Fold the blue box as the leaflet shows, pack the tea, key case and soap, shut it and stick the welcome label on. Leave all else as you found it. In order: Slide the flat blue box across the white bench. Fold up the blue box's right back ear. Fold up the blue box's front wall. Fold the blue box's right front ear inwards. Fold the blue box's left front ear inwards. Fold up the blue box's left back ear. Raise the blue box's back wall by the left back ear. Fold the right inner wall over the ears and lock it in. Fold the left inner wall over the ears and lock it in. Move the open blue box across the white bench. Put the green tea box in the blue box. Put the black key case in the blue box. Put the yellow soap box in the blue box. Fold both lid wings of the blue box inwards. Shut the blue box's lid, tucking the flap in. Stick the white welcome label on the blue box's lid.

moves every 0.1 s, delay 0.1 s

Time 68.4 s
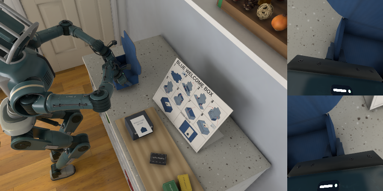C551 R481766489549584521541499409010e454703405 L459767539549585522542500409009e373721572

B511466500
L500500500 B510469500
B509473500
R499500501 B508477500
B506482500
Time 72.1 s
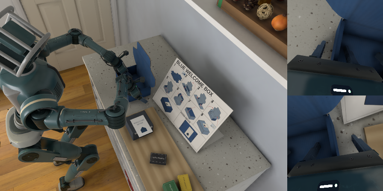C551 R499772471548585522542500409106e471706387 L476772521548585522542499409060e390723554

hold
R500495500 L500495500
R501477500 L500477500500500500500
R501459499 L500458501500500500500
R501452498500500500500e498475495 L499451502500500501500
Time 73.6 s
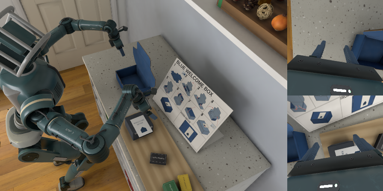C551 R510743421543588518540500408110e457697345 L463748546524597510541499409060e380709562

R514497437499501503500
R515498437498501502500
R514500436498502502500
R514502436498502502500
R514504437498501503500
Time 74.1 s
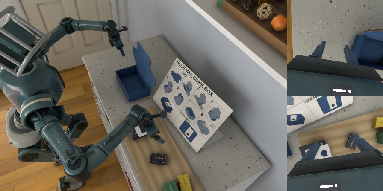C551 R519742383539591516537500407110e441703327 L463748546524597510542499409060e380709562

R514506437499501503500
R514507437499501502500
R514507437498501502500
R514507437498502502500
R514508437498502502500
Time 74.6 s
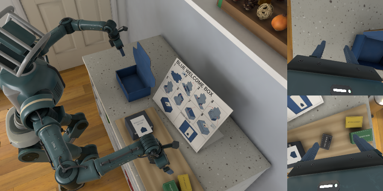C551 R527745349534593514536500407110e436705323 L463748546524597510542499409060e380709562

R512511442498501502500
R510518454499500502500
R507520469499501501500e507498505
R504512486
R501503497
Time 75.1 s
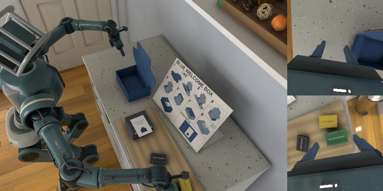C551 R531753328532594512534500406110e439705325 L463748546524597510542499409060e380708562

hold
hold
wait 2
L500499500
L499498500
hold
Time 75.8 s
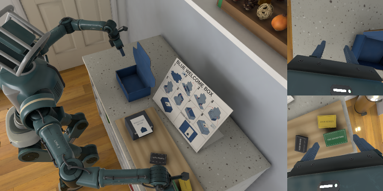C551 R531753328532594512534500406110e439705325 L463748546524597510542499409060e380708562

L500500500
hold
R500501500
R502509501
R503520502500499500500
R503526501
R501528500
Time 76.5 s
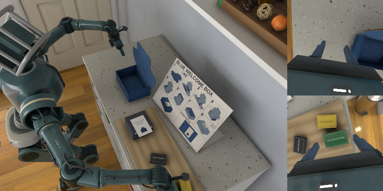C551 R532758328532594512535500406110e440706326 L463748546524597510542499409060e380708562

R500525500
R500521500
R500512500
R500505500
hold
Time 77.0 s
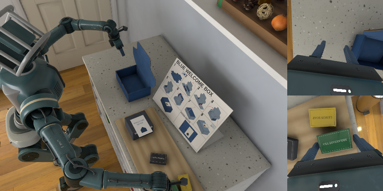C551 R532769328532594512535500406110e441708326 L463748546524597510542499409060e380708562

hold
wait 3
R499499500
hold
hold
hold
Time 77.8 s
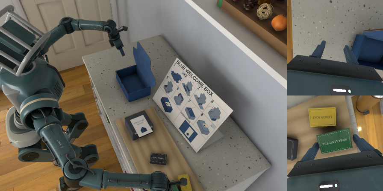C551 R532769328532594512535500406110e440707326 L463748546524597510542499409060e380708562

R500500500500500500466
hold
hold
hold
hold
hold
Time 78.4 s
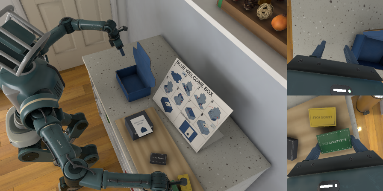C551 R532769328532594512535500406088e440707326 L463748546524597510542499409060e380708562

R500494500
R500479502
R500467512
R498467532
R497472549500499500500
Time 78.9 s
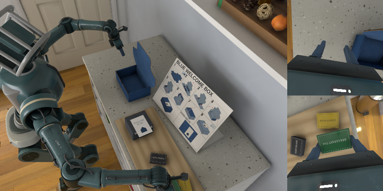C551 R532759332532594512535500406088e440706325 L463748546524597510542499409060e380708562

R496477557
R495480560
R494482559501499500500
R493484558
R491488556e512493511
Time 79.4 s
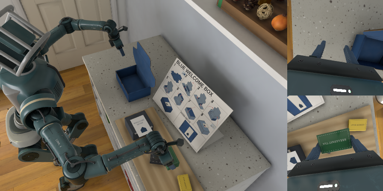C551 R528747366532594512536500407088e443704328 L463748546524597510542499409060e380708562

R490491555e513492512
R489493553501499500500
R488496550
R487498548500499501500
R487499546500499500500
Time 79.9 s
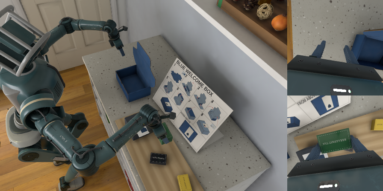C551 R522743394532594512537500407088e451701336 L463748546524597510542499409060e380708562

R487500545501499500500
R486501545501499500500e514494518
R486501545
R486500544500499500500
R486502544
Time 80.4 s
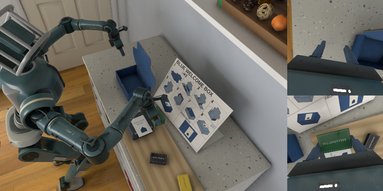C551 R515744416532594513538500407088e457699344 L463748546524597510542499409060e380708562

R486501544
R486501544501499500500e514495529
R486501544e513494531
R486501544e512494533
R486501544500499500500
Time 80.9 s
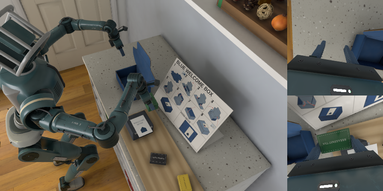C551 R507745442531594513539500408088e467697364 L463748546524597510542500409060e380708562

R486501544
R486501544
R486501544
R486501544501499500500e503496538
R486501543
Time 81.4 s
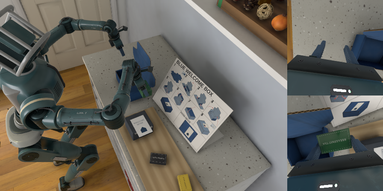C551 R499745466531594514540500408088e470695385 L463748546524597510542500409060e380709562

R486501543
R486501544500499500500
R486501544
R486501544
R486501544e489500542
